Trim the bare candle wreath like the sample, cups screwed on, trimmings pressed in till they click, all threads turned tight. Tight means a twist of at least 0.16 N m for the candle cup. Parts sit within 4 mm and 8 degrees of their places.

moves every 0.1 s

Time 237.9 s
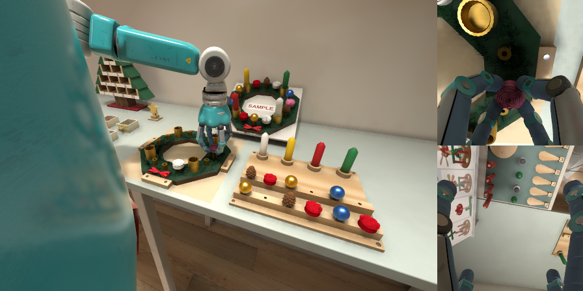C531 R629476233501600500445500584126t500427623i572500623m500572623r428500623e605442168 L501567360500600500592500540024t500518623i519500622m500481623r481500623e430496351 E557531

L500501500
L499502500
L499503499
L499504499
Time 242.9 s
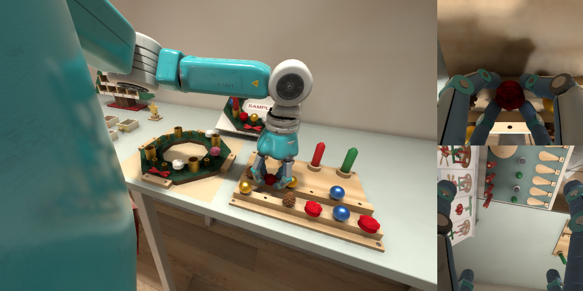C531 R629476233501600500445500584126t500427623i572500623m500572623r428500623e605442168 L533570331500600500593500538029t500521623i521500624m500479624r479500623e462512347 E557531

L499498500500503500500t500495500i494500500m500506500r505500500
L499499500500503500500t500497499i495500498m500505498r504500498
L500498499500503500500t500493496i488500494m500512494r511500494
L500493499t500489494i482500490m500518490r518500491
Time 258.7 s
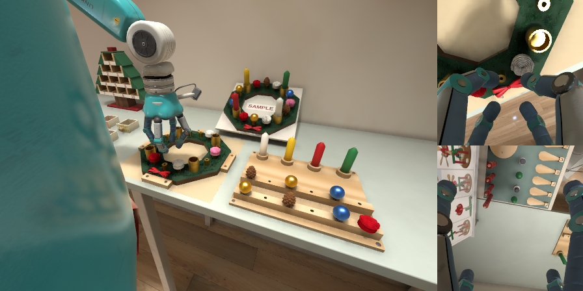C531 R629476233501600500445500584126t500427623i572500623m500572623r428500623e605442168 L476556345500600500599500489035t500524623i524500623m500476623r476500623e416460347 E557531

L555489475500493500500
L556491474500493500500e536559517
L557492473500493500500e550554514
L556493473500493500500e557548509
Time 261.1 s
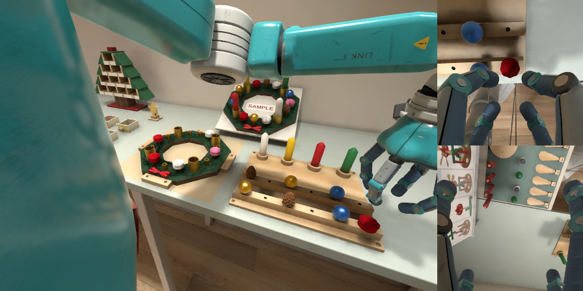C531 R629476233501600500445500584126t500427623i572500623m500572623r428500623e605442168 L569554301500600499594500534036t500525624i524500623m500476623r476500623e503506332 E557531

L499531500501500500500
L499529500
L499523500500500500500
L499516499
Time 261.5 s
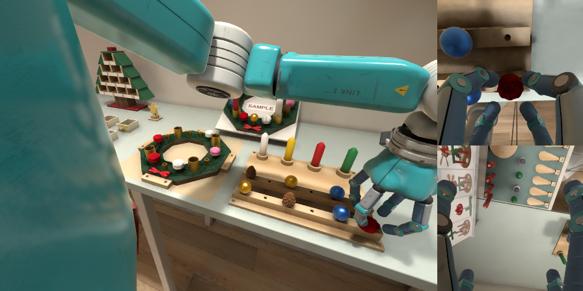C531 R629476233501600500445500584126t500427623i572500623m500572623r428500623e605442168 L569567301500600500594500534036t500525624i524500623m500476623r476500623e502510330 E557531

L499509499
L499503500
L499500500
hold
hold
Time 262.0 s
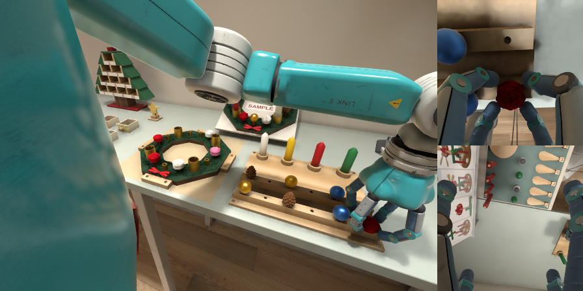C531 R629476233501600500445500584126t500427623i572500623m500572623r428500623e605442168 L569570301500600500594500534036t500525624i524500623m500476623r476500623e502512329 E557531

L499498499500499500500t500494500i494500500m500506500r504500501
L499498499500498500500
L500499499500497500500t500494500i494500500m500506500r505500500
L500499500500497500500t500496499i494500499m500506499r506500499
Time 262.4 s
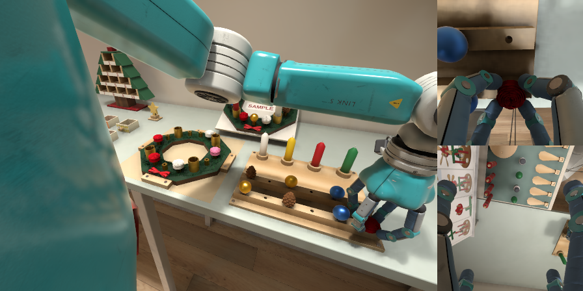C531 R629476233501600500445500584126t500427623i572500623m500572623r428500623e605442168 L569570301500600500593500537027t500520624i520500624m500480624r479500624e502512329 E557531

L499499500500497500500i496500498m500504498r504500498
L499498500500497500500t500492496i489500495m500511495r511500495
L499493500t500488494i483500491m500517491r517500491
L499486499t500487493i481500490m500519490r519500490
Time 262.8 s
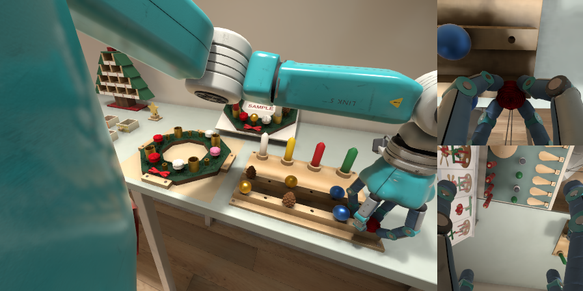C531 R630476233501600500445500584126t500427623i572500623m500572623r428500623e605442168 L569569301500600500592500540024t500518623i518500623m500481623r481500623e502512329 E557531

L500478499
L498472502t500488494r518500491
L486474513500498500500e487495514
L473480525500496500500
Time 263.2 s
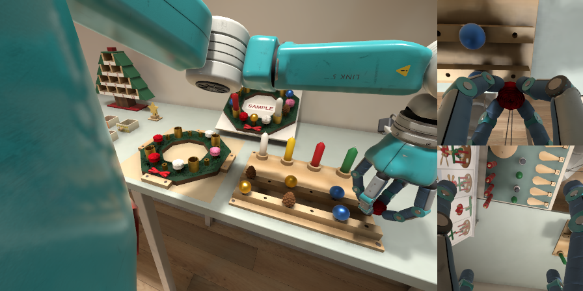C531 R630476233500600500445500584126t500427623i572500623m500572623r428500623e605442168 L567559303500600500591500541022t500518622i517500622m500482622r481500622e500508333 E557531

L463487535500495500500
L459491541500494500500
L457493543500493500500
L456494543500492500500
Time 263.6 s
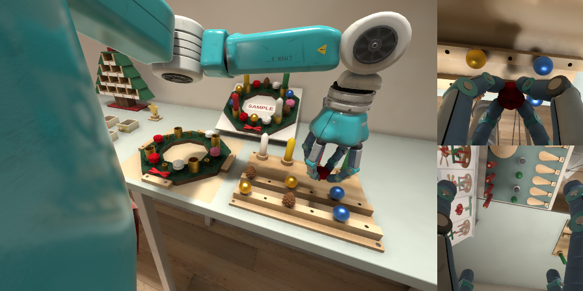C531 R630476233500600500445500584126t500427623i572500623m500572623r428500623e605442168 L550555321500600500587500549021t500517622i517500622m500483622r482500622e481506346 E557531

L456495543500493500500
L456496544500493501500
L456497543500493501500
L456497543500493500500
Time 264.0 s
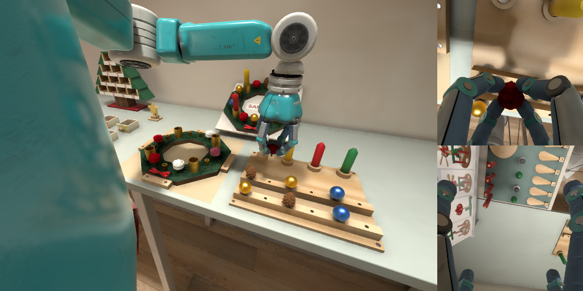C531 R630476233500600500445500584126t500427623i572500623m500572623r428500623e605442168 L531554340500600500581500559021t500517622i517500622m500483622r482500622e459501353 E557531

L456497544500492500500
L456498544500492500500
L457498543500493500500
L456498543501493500500
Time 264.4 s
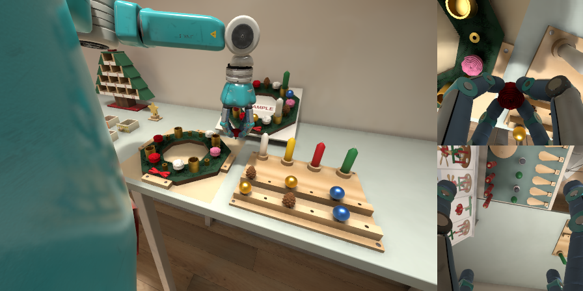C531 R630476233500600500445500584126t500427623i572500623m500572623r428500623e605442168 L512554360500600499574500567021t500517622i517500622m500483622r482500622e440492355 E557531

L456499543501493500500
L456499543500493500500
L457499543500492500500
L459499541500492501500i484500492r516500493
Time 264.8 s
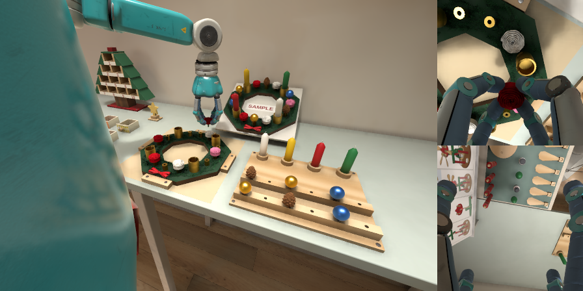C531 R629476233501600500445500584126t500427623i572500623m500572623r428500623e605442168 L493554379500600500566500575021t500517622i517500622m500483622r482500622e428483353 E557531

L464499535500493501500
L471499529501493500500
L478499521501494500500
L484500514501496500500
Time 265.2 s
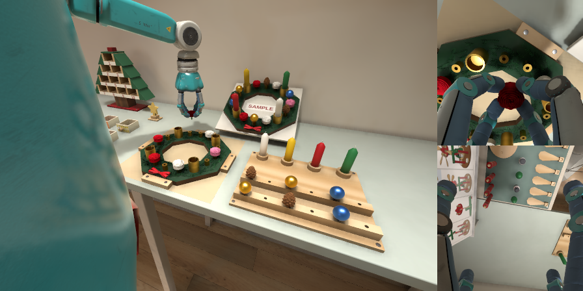C531 R629476233501600500445500584126t500427623i572500623m500572623r428500623e605442168 L481554393500600500558500582021t500517622i517500622m500483622r482500623e424480352 E557531

L492500507500498500500
L497499502500499500500
hold
hold
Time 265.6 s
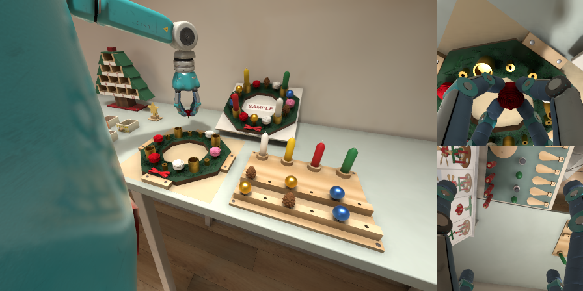C531 R629476233501600500445500584126t500427623i572500623m500572623r428500623e605442168 L479554395500600500556500583021t500517622i517500622m500483622r482500623e423480352 E557531

L500510499
L500521500
L499526500
L499524500
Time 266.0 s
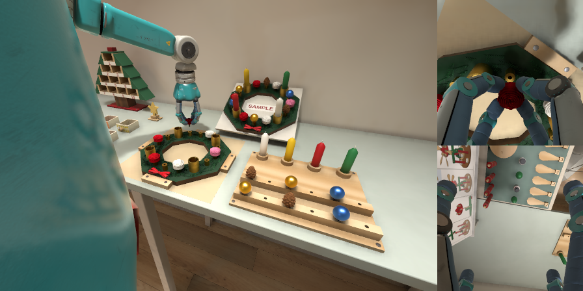C531 R630476233501600500445500584126t500427623i572500623m500572623r428500623e605442168 L479563395500600500556500583021t500517622i517500622m500483622r482500623e425484352 E557531

L499517499
L500509499500500500500
L500503499
Li483500491r517500491
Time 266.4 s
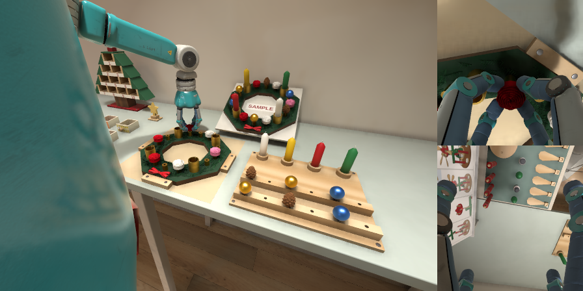C531 R629476233501600500445500584126t500427623i572500623m500572623r428500623e605442168 L479567395500600500556500583023t500518623i518500623m500482623r481500623e426488352 E557531

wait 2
L499500500
L499502500
L499503500
L499503500
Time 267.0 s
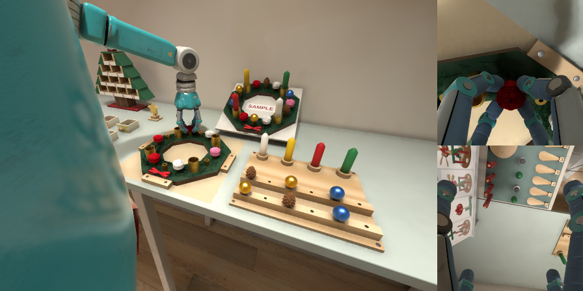C531 R629476233501600500445500584126t500427623i572500623m500572623r428500623e605442168 L479569395500600500556500583024t500518623i518500623m500482623r481500623e426489351 E557531

L500503500
L500503499
L500503499
L500505499
